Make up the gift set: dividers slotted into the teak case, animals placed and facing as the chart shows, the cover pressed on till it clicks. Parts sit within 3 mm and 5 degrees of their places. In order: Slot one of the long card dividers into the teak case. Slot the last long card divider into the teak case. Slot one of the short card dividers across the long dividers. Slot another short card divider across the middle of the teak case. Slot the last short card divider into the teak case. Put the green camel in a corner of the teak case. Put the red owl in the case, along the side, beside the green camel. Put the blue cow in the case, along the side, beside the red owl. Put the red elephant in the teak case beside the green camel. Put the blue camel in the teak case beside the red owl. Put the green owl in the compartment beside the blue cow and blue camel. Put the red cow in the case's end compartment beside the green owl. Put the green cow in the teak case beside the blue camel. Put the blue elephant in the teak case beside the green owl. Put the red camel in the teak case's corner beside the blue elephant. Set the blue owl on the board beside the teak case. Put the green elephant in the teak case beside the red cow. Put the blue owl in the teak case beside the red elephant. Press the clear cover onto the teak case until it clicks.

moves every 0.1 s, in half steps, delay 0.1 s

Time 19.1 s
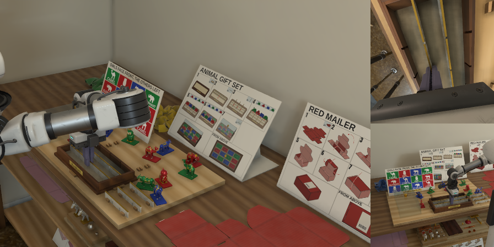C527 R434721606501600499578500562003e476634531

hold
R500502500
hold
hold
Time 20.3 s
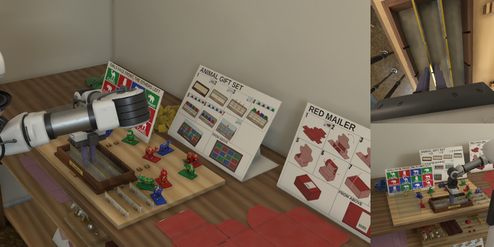C527 R434719606500600500578500562014e476633531

R514456474
R525470454
R543486425
R554496403500500500500
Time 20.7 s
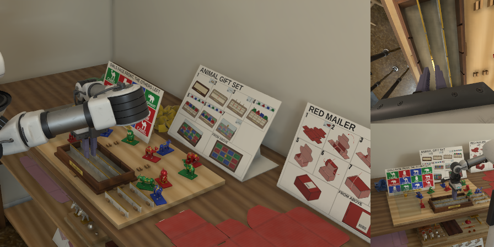C527 R437710601500600500578500562014e475627522

R560500392
R562500387
R561500385
R560500390
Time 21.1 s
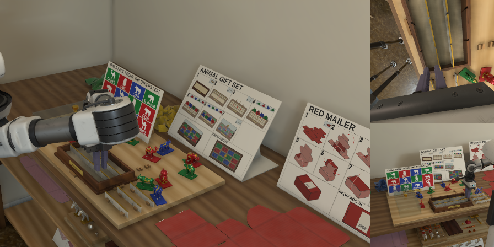C527 R450710578500600500578500562014e470626493

R552502405
R541504425500502500500
R527508453
R514510476
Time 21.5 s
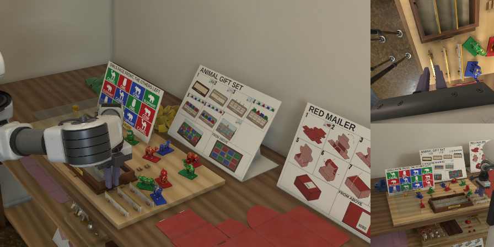C527 R461710557500600500579500562014e458626469

R505508491
hold
hold
hold
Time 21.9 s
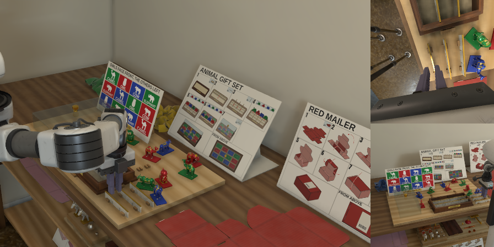C527 R463711554500600500579500562014e456627467

hold
R502512500
R502526500
R504542499
R504552499
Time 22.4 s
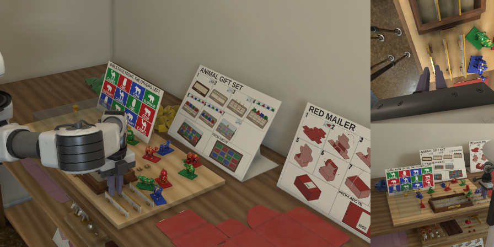C527 R463714554500600500579500561014e457628467

R502542500
R502526500
hold
R500504500
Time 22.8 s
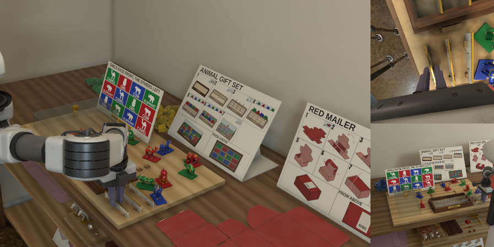C527 R464722554500600500579500562014e460633468

R498500500500498500486
hold
R500500500
hold
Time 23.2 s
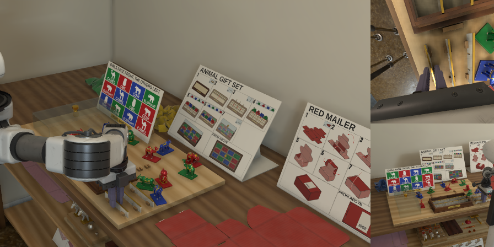C527 R464723554500600500578500562014e460633468

hold
hold
hold
hold
R500490500
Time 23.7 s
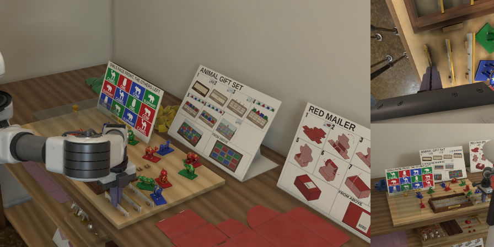C527 R464723554500600500578500562002e460633468

R500478500
R500462500
R500450502500502498500
R492452513500512498500
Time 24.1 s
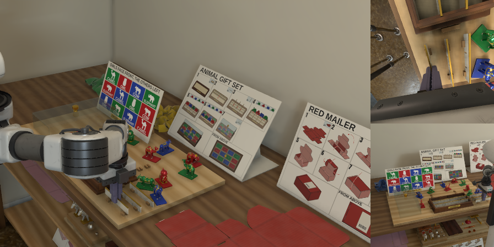C527 R464719554500600500578500562002e458631468

R483464533500522500500
R471480559498536500500
R460492579498552500500e550500585
R452498594498562500500e560528602
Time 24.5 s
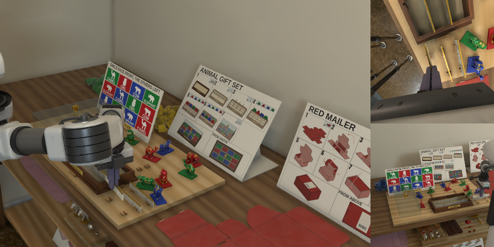C527 R460711561501600499588500548002e461625474

R445500606498568500500e559526618
R444502610498572500500
R442502608500574500500
R442500608500574500500
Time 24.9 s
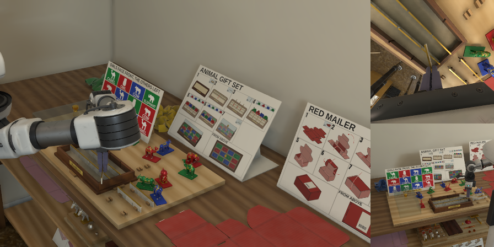C527 R449711583500600497600500500002e473629500

R444500608498572500500
R444500608498570500500
R447500603500568500500
R455502586500558502500
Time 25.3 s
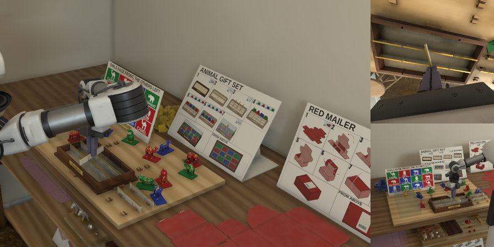C527 R436711607499600496586499449002e474627530

R466504566500544502500
R480508540500528500500
R491510518502514500500
R497508507
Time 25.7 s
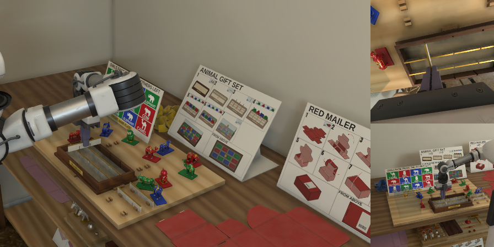C527 R428711621497600497564499423002e471628546

R500502502500500500500
R500500500
hold
hold
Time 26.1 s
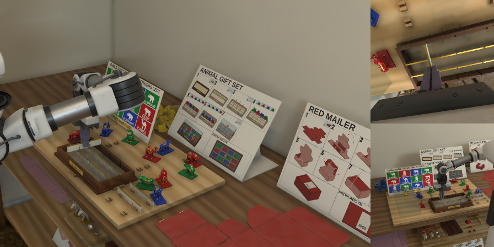C527 R428712622497600497562500422002e471629547

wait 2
R500502500
R500506500
R498508500
R498508500
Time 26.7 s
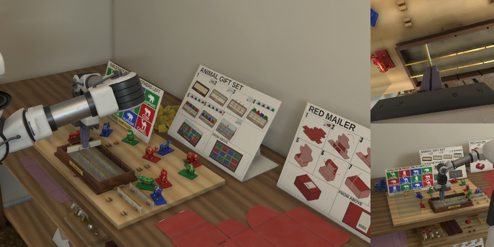C527 R427713622497600497562500422002e471629547

R500510500
R502510500502500498500
R502510500504500497500
R500510500504500497500
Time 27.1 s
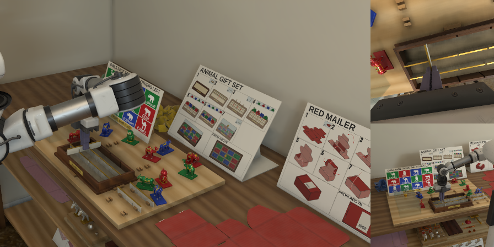C527 R427715622498600498562500422002e471630547

R498510498502500498500
R498512498502500498500
R498512500502500498500
R500512500
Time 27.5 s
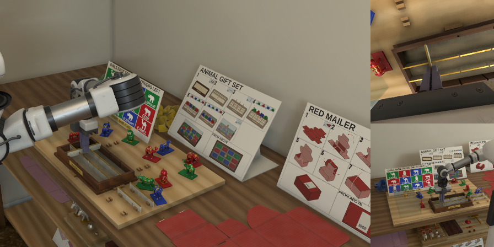C527 R427718622500600500562500422002e471630548

R500510500
R500510500
R500510500
R500508500
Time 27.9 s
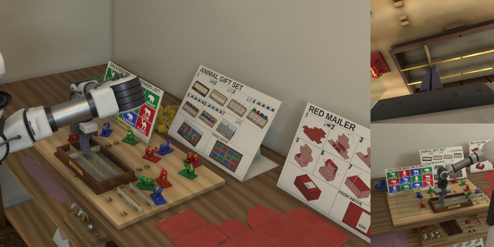C527 R427720622500600500562500422002e471631548

R500506500
hold
hold
R500502500498500500512
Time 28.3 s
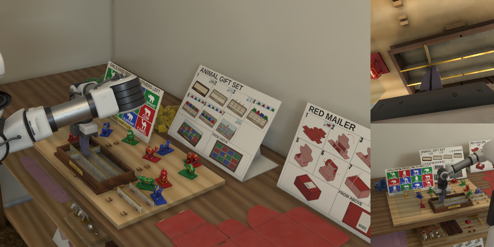C527 R427721622500600500562500422002e471631548

hold
hold
R500502500500500502500
hold
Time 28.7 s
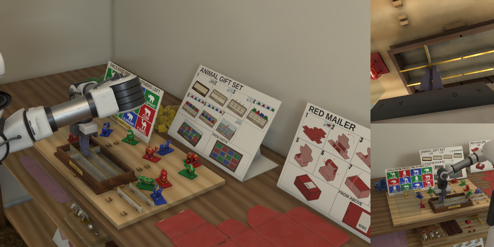C527 R427721622501600500562500422011e471631549

hold
hold
hold
R500490500
R500478500
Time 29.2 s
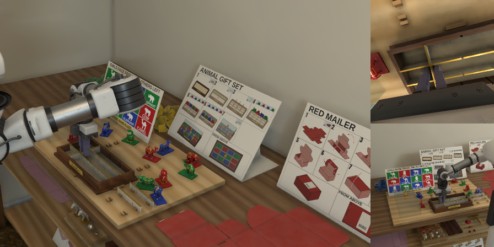C527 R427721622500600500562500422014e471632548

R502460498500498500500
R507450491500494500500
R520458473500480500500
R535476450500464500500
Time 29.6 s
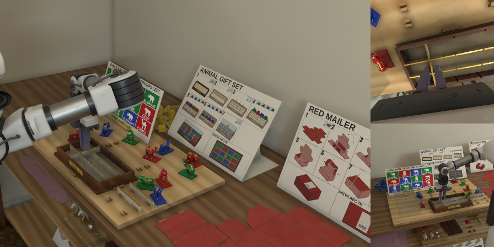C527 R428712621500600500565500424014e471627546

R554488427500446500500
R567496407500432500500
R573500396498424500500
R575500393498422500500
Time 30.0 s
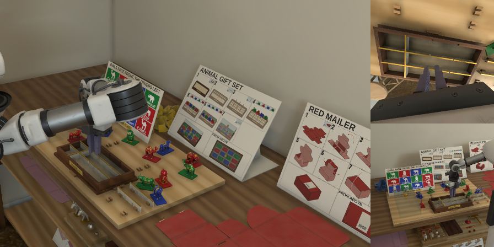C527 R441710603500600500591500459014e474626526

R575500393500420500500
R577500393500420500500e479520366
R577500395500420500500e470524371
R573502398500424498500
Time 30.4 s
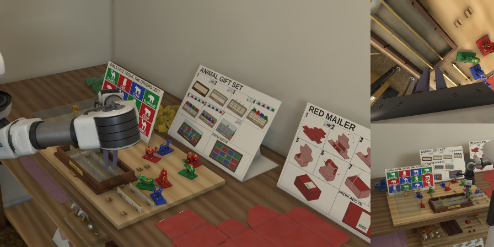C527 R458709580500600500599500517014e472629496

R563502411498434498500
R550502430498446498500
R532508457500466500500
R517512479500482500500
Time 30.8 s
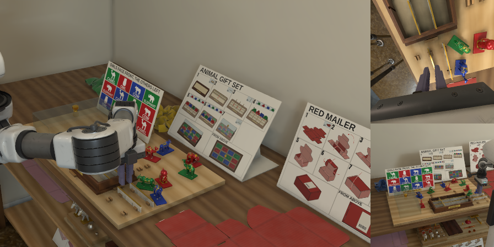C527 R470710562501600500581500559014e464632475

R507508493
hold
hold
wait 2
R500512500
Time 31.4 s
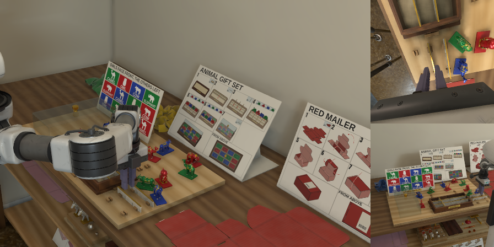C527 R472711561501600500578500562014e462634472

R502526500
R504542499
R502552500500502500500
R502544500
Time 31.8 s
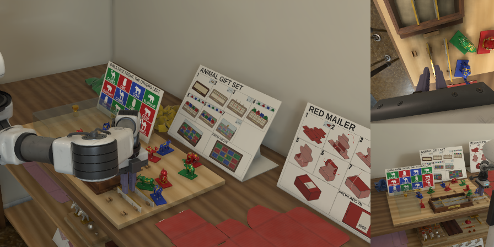C527 R472717561501600500578500562014e463636473

R502526502
R500510500
hold
hold
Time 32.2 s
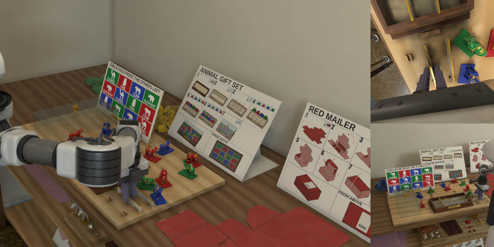C527 R473723561501600500579500562014e465640474

R500500500500500500486
hold
hold
hold
hold
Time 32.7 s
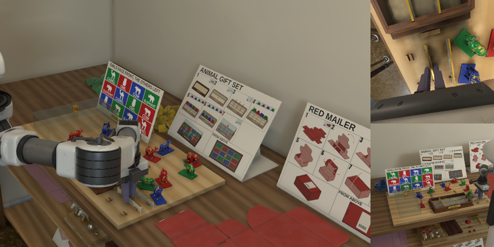C527 R472723561501600500579500562003e465640474

hold
hold
R500500500
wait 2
R500490500
R500478500
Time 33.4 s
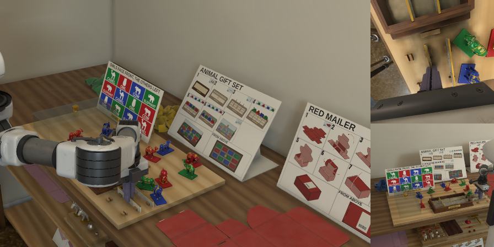C527 R472723561501600500579500562002e465640474

R500460500
R498448502500504500500
R490452516500514500500
R479466532498528500500
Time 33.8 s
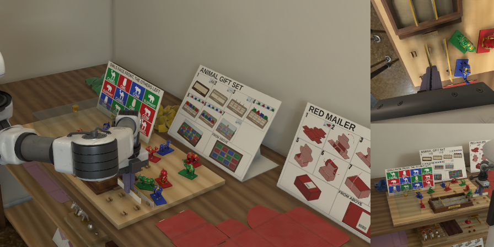C527 R472714561501600500580499560002e463635473

R463482552498546500500
R450494570498564500500
R442498582498576500500
R439500588498582500500
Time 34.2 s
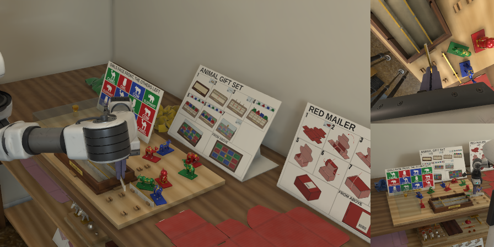C527 R463711574500600498597500524002e468631484

R435500589498584500500
R435500589498586500500
R437500589498584500500
R440500586498580500500
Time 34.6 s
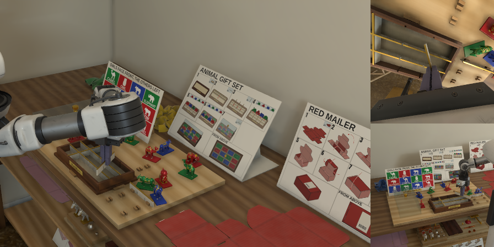C527 R449711593499600496593500462002e474628508

R448502573500568500500
R460504555500554500500
R475508534500534500500
R487510518500518500500
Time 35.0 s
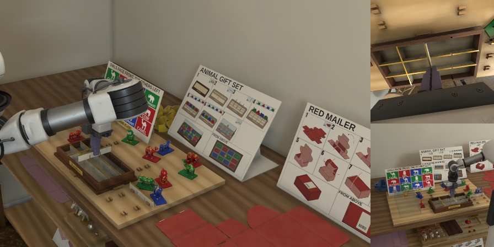C527 R439711608497600497566499425002e474626528

R495508507
hold
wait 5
R502502500
R502504500500498500500
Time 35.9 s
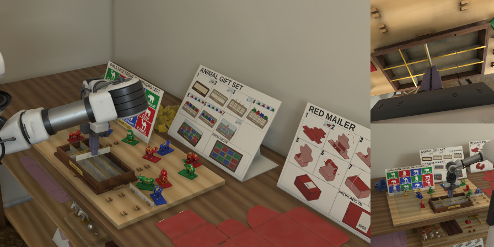C527 R438713609497600497562499422002e474627531

R502508502
R502508502
R500508500
R500510500502500498500
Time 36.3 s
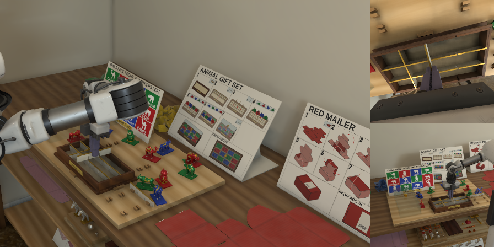C527 R438714609497600497563499422002e474628532

R500510500504500497500
R498510500504500497500
R500510500503500495500
R500512500503500495500
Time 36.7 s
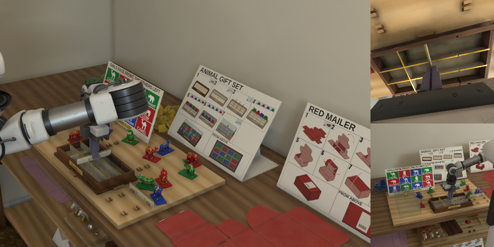C527 R438716609499600499563500422002e474628532

R500512500
R500510500
R500510500
R500510500
